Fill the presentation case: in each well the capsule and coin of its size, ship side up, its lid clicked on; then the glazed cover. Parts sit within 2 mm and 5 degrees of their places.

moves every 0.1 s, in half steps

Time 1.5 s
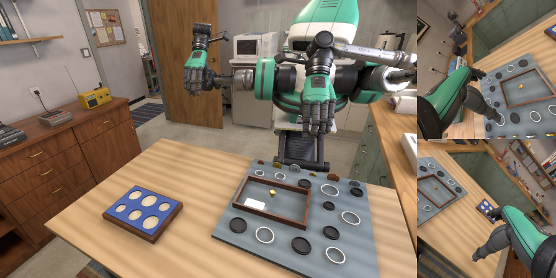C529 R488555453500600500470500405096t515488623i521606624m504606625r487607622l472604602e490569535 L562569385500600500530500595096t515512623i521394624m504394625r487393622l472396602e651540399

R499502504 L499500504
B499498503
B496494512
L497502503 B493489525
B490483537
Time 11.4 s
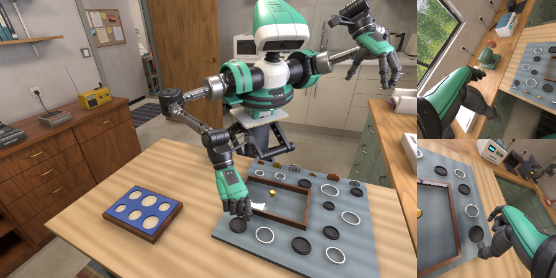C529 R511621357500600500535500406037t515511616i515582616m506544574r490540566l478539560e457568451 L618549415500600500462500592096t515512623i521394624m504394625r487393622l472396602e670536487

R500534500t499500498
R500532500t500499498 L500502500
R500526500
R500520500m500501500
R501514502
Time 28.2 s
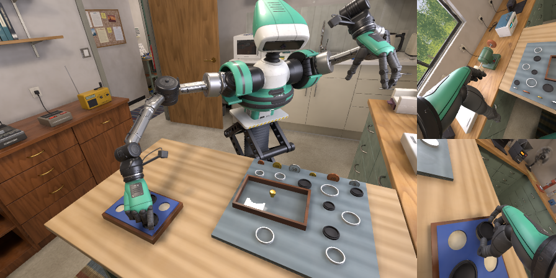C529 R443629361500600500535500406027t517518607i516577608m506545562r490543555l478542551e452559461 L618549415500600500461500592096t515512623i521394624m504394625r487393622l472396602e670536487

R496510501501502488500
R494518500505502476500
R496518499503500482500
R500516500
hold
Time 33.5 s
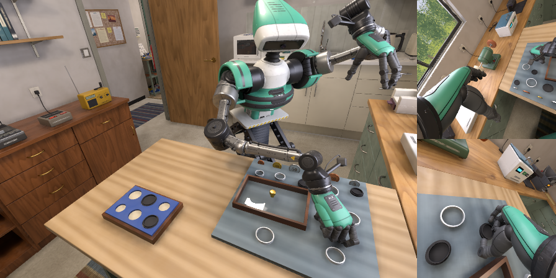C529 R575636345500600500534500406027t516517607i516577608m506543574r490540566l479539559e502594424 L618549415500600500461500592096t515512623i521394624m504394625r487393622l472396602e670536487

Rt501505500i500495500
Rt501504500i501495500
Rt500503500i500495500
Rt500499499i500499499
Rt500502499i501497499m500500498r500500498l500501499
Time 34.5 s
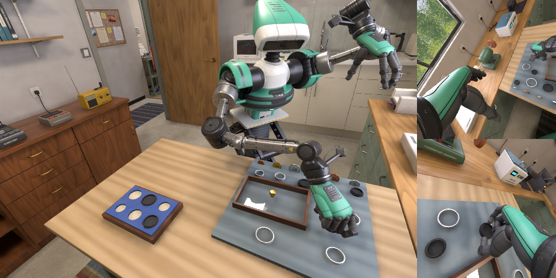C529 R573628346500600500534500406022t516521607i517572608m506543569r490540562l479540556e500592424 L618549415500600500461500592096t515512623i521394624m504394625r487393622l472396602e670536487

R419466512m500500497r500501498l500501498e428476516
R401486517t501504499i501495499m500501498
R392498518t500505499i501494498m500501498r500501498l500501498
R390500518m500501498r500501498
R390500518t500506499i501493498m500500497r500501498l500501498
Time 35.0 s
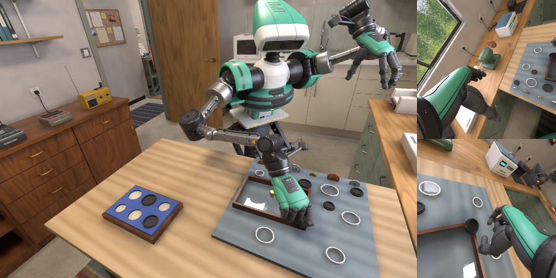C529 R545623350500600499534499406016t517524606i517567606m507544565r490542558l478541552e479586432 L618549415500600500461500592096t515512623i521394624m504394625r487393622l472396602e670536487

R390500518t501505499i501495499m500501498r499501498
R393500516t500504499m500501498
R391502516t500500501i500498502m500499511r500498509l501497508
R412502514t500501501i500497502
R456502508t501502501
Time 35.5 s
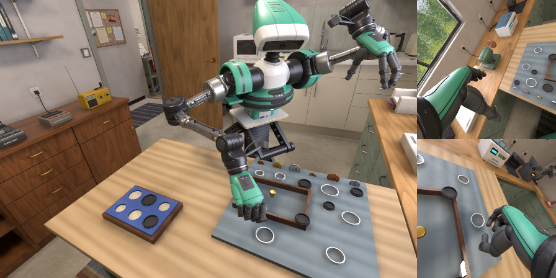C529 R519623354500600499534499406009t517528606i518562608m507543573r490540565l479539559e461575446 L618549415500600500461500592096t515512623i521394624m504394625r487393622l472396602e670536487

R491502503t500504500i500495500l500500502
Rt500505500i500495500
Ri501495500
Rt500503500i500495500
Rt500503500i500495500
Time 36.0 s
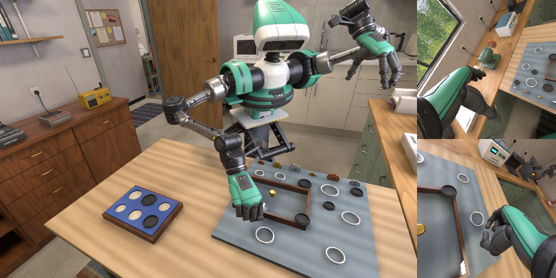C529 R519623354500600500534500406000t517534606i519555608m507543575r490540566l479539560e461575446 L618549415500600500461500592096t515512623i521394624m504394625r487393622l472396602e670536487

Rt500503500i500495500
Rt500501500i500499500
R510500501t500494500i499511499
R525494499t500489500i498516499
R544492499t499484500i498518500
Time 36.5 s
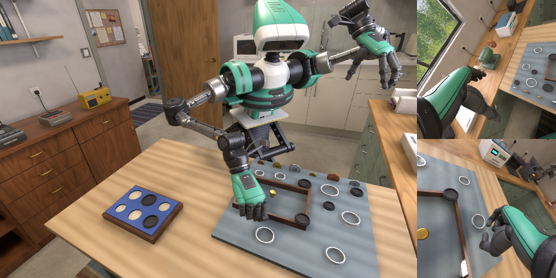C529 R522622354500600500534500406011t517528606i518565607m507544575r490540566l479539560e462576445 L618549415500600500461500592096t515512623i521394624m504394625r487393622l472396602e670536487

R559494497t498483503i497518503
R574498497t498488504i498513504
R580500497t499493503
R582502497
R580502499t500498501
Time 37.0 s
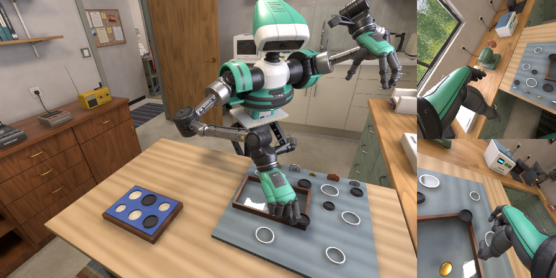C529 R543621353500600500534500406034t515513610i515581611m507544575r490540566l479539560e472584436 L618549415500600500461500592096t515512623i521394624m504394625r487393622l472396602e670536487

R573502499
R563504498
R551506498
R538508499
R525506501
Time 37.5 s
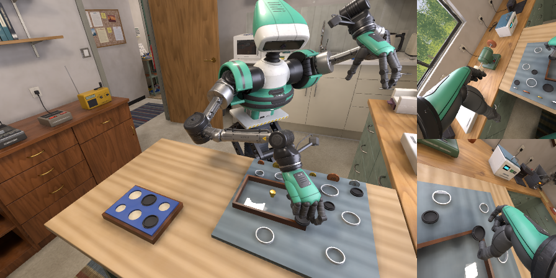C529 R557622353500600500534500406035t515512611i515581611m507544575r490540566l479539560e483589430 L618549415500600500461500592096t515512623i521394624m504394625r487393622l472396602e670536487

R510504501500498500500
hold
hold
hold
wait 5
R499522502
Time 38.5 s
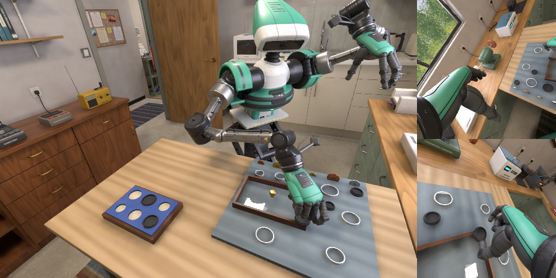C529 R557622353500600500535500406035t515512611i515581611m507544575r490540566l479539560e484589430 L618549415500600500461500592096t515512623i521394624m504394625r487393622l472396602e670536487

R499542504
R499544504e494504507
R499532502
R499518502
hold
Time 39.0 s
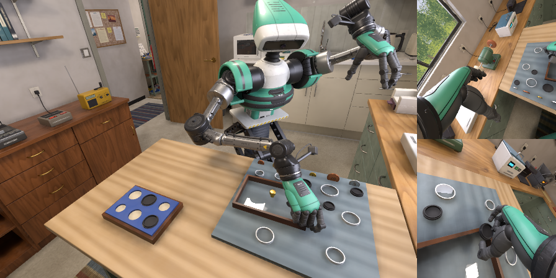C529 R557630353500600500535500406035t515512611i515581611m507544575r490540566l479539560e483591431 L618549415500600500461500592096t515512623i521394624m504394625r487393622l472396602e670536487

hold
hold
Rt501505496i501495496
R499506502
hold
Rt500503499i500496500
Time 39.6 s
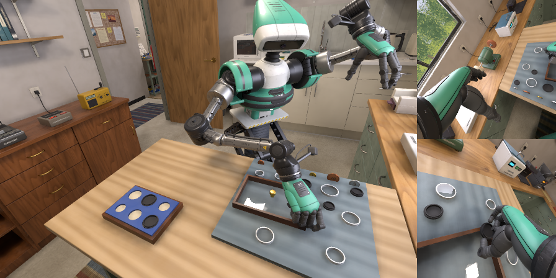C529 R557631354500600500535500406027t516517607i516576608m507544575r490540566l479539560e483591431 L618549415500600500461500592096t515512623i521394624m504394625r487393622l472396602e670536487

Rt501505499i501495500
R500502500i501495500
Rt501504500
Rt499500500i500498499m500500499r500500499
Rt499502499i500496498m500500497r500500497l500501498
R498500499t500505498i501494497l501500497
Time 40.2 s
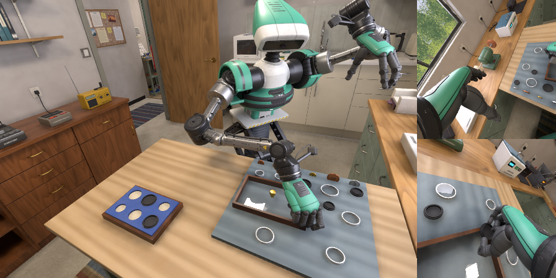C529 R557631354500600500535500406023t516520607i517572607m507544573r490540565l479539559e483591431 L618549415500600500461500592096t515512623i521394624m504394625r487393622l472396602e670536487

R494482500i501494498m500500497r500500497l501500497
R483466501t501506498i501493498m500500497r500500497l501500497
R450468506m500500497r500500497
R416484510t500504499i501494499m500500497r500500497l500500498
R396494513i501495499m500500497r500500497l500500498
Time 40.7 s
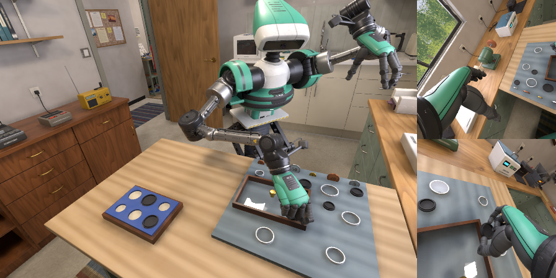C529 R550625354500600500535500406022t517520606i517572608m507544569r490540561l479539555e475587435 L618549415500600500461500592096t515512623i521394624m504394625r487393622l472396602e670536487

R392498514t499502499i500496499m500500497r500501498l500501498
R392498514i500496499l500501499
R394498514r499502500l500501500
R394500512
R392500512
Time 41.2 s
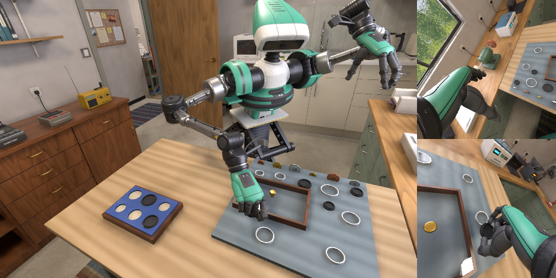C529 R518624358500600500535500406022t517521607i517572608m507544566r490542559l479541553e459572449 L618549415500600500461500592096t515512623i521394624m504394625r487393622l472396602e670536487

R392502512
R392502514
R392502514
R392502512e486458540
R392504512e490470535
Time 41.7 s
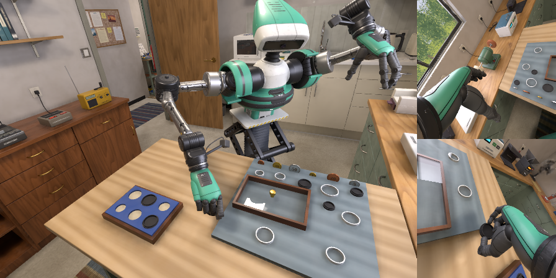C529 R490624362500600499535499406022t517521607i517572608m507544566r490542559l479541553e452556461 L618549415500600500461500592096t515512623i521394624m504394625r487393622l472396602e670536487

R392504512502502501500
R392506514m500500501
R392506514
R392506512
R392506512
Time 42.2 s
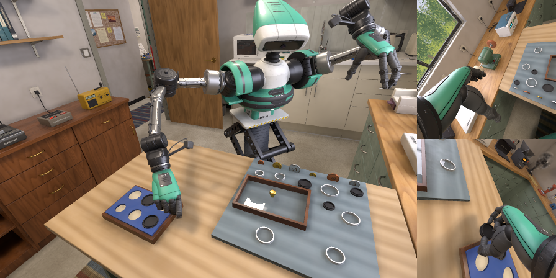C529 R461625365500600500534500406022t517521607i517572608m507544566r490542559l479541553e451552467 L618549415500600500461500592096t515512623i521394624m504394625r487393622l472396602e670536487

R392510512t500503499i501495498
R394512512i501494498m500501499
R405512511t500504499m500501498r500501499l500501499
R416514510t500505499i501493498m500501498r500501498l500501498
R435518508m500500498r500501498
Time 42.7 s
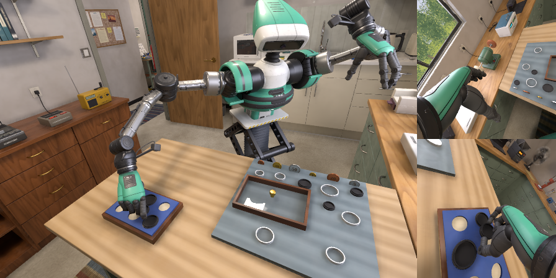C529 R434627369501600500535500406023t517521607i517572608m507545565r490543558l478542552e450557466 L618549415500600500461500592096t515512623i521394624m504394625r487393622l472396602e670536487

R455520505t499506498i501492497m500500498
R476514503r500500499l500500499
Rt500504498i501495498
Rt500502499i501496499m500500501l501500500
Rm500500502r500500501l501499502
Rm500500503r500499502
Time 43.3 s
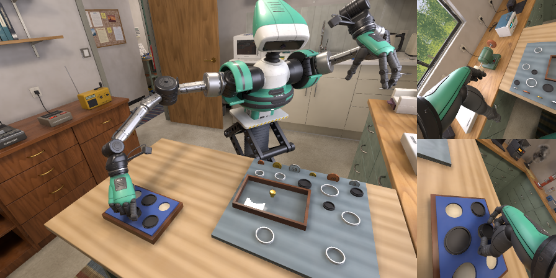C529 R428630369500600500535500406023t516520607i517572608m507545564r490543557l478541552e451560464 L618549415500600500461500592096t515512623i521394624m504394625r487393622l472396602e670536487

Rr500499502
hold
hold
hold
R498508499503500490500
R498514499508500481500
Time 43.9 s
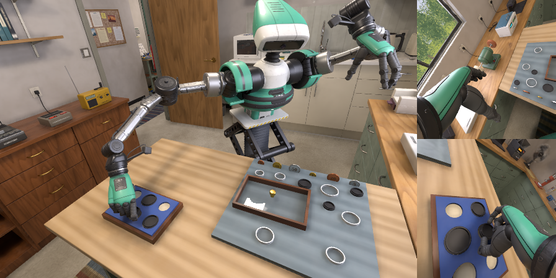C529 R428630369501600500535500406023t516520607i517572608m507545566r490542559l478541553e451561463 L618549415500600500461500592096t515512623i521394624m504394625r487393622l472396602e670536487

R499516498
R500516500
R499510502500500500500
hold
Rm500499501r500500501l500500501
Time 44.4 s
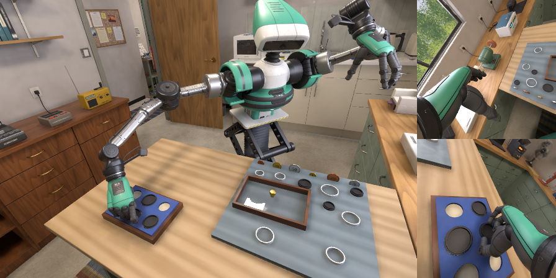C529 R428632369509600503535500406023t516520607i517572608m507545566r490542559l478541553e453564459 L618549415500600500461500592096t515512623i521394624m504394625r487393622l472396602e670536487

hold
Ri500497499
R500504500t500501500i500499500m500501499r500500499
Rt500499500i500501500l500500499
R500502500t500498500
Rt500497500i500503500
Rt499497500
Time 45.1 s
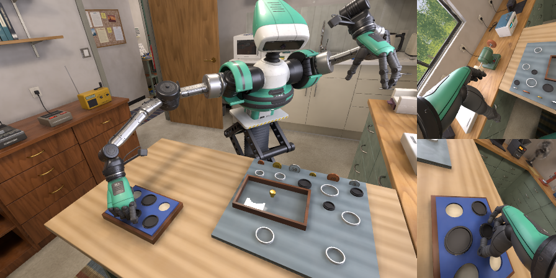C529 R428632369509600503535500406026t516518607i517573608m507545566r490541558l478541553e452564459 L618549415500600500461500592096t515512623i521394624m504394625r487393622l472396602e670536487

Rt499495502i499507501m500499502r500500501l501500501
Rt498494505i498510505m500499505r500500502l500500502
Rt499493505i498510505m500499505l500500503
Rt498494505i498508505m500500505r500500502l500500503
R500506500t499495503r500500502
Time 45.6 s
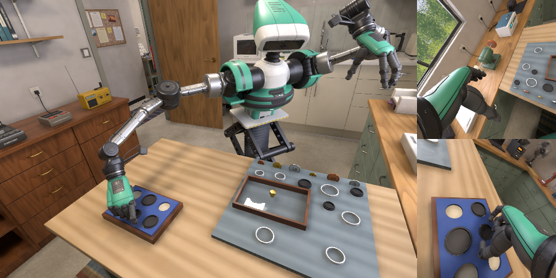C529 R428631369509600503535499406035t514513612i515583613m507544572r490541561l478540556e452563459 L618549415500600500461500592096t515512623i521394624m504394625r487393622l472396602e670536487

R500488500t500495503m500500503r500500502l500500502
R504468501r500500502
R532456505500496500500t501501499i500498499r500500502
R567458514498490499500t501503497i501496498r500500502l501500501
R592472519498486499500i500496498
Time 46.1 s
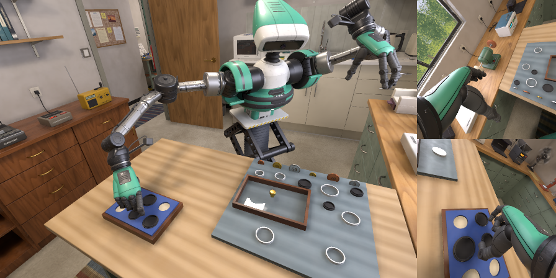C529 R438622371508600503539499408037t515511612i515583613m507544574r490541564l478540558e450558465 L618549415500600500461500592096t515512623i521394624m504394625r487393622l472396602e670536487

R604486521498484499500r500499501l501499501
R609496520500484500500i500499500r500499501
R609498520500484500500r500499501
R610498522498482499500
R610498522498482499500
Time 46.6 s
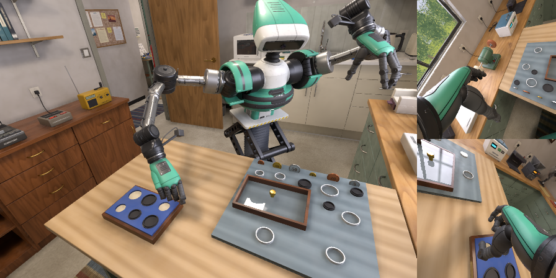C529 R467620376506600503553499415036t515512611i515582612m507544574r490540566l479539559e449550474 L618549415500600500461500592096t515512623i521394624m504394625r487393622l472396602e670536487

R608498522499484502500
R609498520499484502500
R609500520498484499500
R609502520498484499500
R608502522498484499500
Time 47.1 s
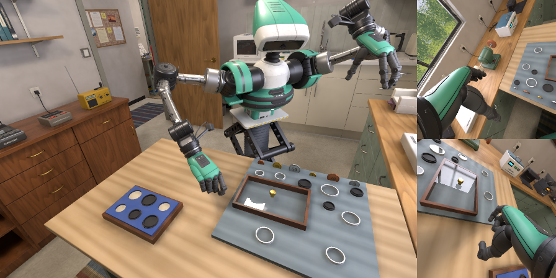C529 R496620381504600502565499424036t515512611i515582612m507544574r490540566l479539559e450548473 L618549415500600500461500592096t515512623i521394624m504394625r487393622l472396602e670536487

R608502522500484500500
R608502522500482500500
R609502520498482499500
R609504520498484499500
R608506522498484501500
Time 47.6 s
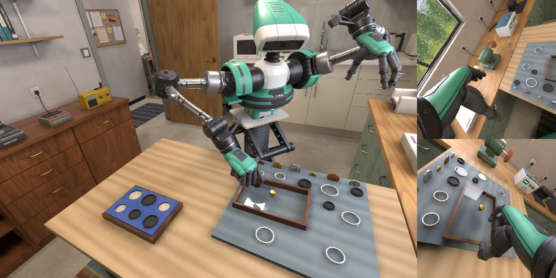C529 R525620386503600502576499435036t515512611i515582612m507544574r490540566l479539559e452553464 L618549415500600500461500592096t515512623i521394624m504394625r487393622l472396602e670536487

R608504522498484501500
R609506520498484501500
R609506520498484499500
R609508520498484499500
R608510522498484501500
